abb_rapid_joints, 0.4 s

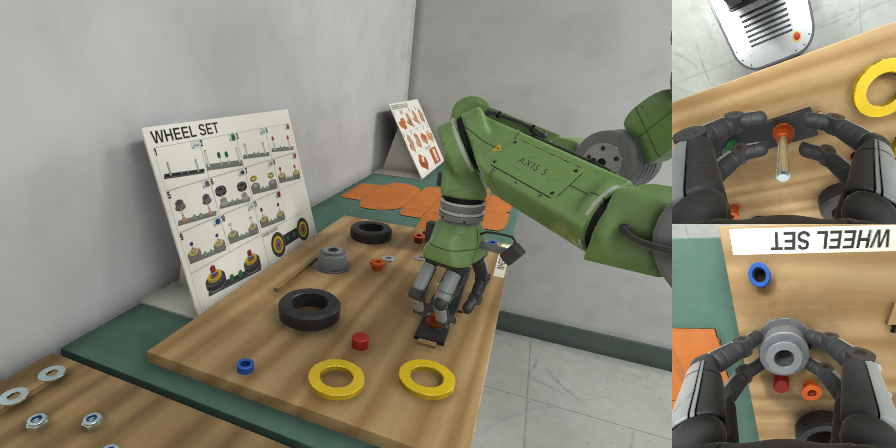R joints 34 -27 55 74 46 -128 -78, 362 -389 43, 0 1 -100, 1 100 1, 45, tips 19 -31 147, 18 30 147, -18 31 147, -18 -30 146. L joints -40 -38 62 77 45 -126 -26, 312 -1 48, 0 0 -100, 35 94 0, 34, tips 18 25 131, 18 -25 131, -18 -25 130, -18 25 130. Torso joints 742. Base. Camera 246 611 387, 36 -87 -33, -92 -39 4
T_ROB_R: MoveAbsJ [34.3,-26.7,54.7,74.1,46.1,-128.3,-77.7], vmax, fine, tool0;
T_ROB_R: g_MoveTo 44.8;
T_ROB_R: Set_thumb [18.5,-30.7,146.5];
T_ROB_R: Set_index [18.4,30.2,146.7];
T_ROB_R: Set_middle [-18.4,30.6,146.5];
T_ROB_R: Set_ring [-18.4,-30.3,146.5];
T_ROB_L: MoveAbsJ [-40.5,-38.0,62.0,77.1,44.6,-126.0,-25.7], vmax, fine, tool0;
T_ROB_L: g_MoveTo 34.0;
T_ROB_L: Set_thumb [18.4,25.2,130.5];
T_ROB_L: Set_index [18.4,-24.7,130.5];
T_ROB_L: Set_middle [-18.4,-24.5,129.8];
T_ROB_L: Set_ring [-18.4,24.6,129.7];
Set_torso [741.7];
Set_base [0.0,0.0,0.0];

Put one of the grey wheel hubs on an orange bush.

T_ROB_R: MoveAbsJ [34.3,-26.8,54.8,74.3,46.0,-128.3,-77.7], vmax, fine, tool0;
T_ROB_R: g_MoveTo 23.6;
T_ROB_R: Set_thumb [18.5,-14.8,142.5];
T_ROB_R: Set_index [18.4,8.5,140.3];
T_ROB_R: Set_middle [-18.4,9.7,141.0];
T_ROB_R: Set_ring [-18.4,-8.7,140.4];
T_ROB_L: MoveAbsJ [-38.1,-41.5,71.6,76.8,51.5,-136.5,-21.0], vmax, fine, tool0;
T_ROB_L: g_MoveTo 33.8;
T_ROB_L: Set_thumb [18.4,25.2,130.6];
T_ROB_L: Set_index [18.4,-24.9,130.4];
T_ROB_L: Set_middle [-18.4,-25.2,130.2];
T_ROB_L: Set_ring [-18.4,25.4,129.9];
Set_base [0.1,-0.2,0.0];
